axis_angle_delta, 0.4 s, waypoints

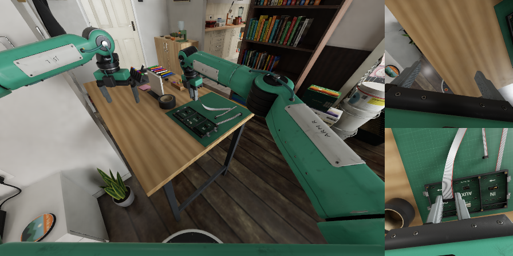R 774 -2 118, 8 -11 -99, -76 -65 2, 25. L 617 300 195, 0 0 -100, 0 -100 0, 110. Camera 139 2 484, 73 0 -69, 1 -100 0

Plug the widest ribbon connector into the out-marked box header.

right position: 0.7 4.2 -5.4; rotation: 0.89 0.45 0.08 3.8; gripper: 0.0
left position: 0.0 0.0 0.0; rotation: 0.63 -0.77 0.11 0.1
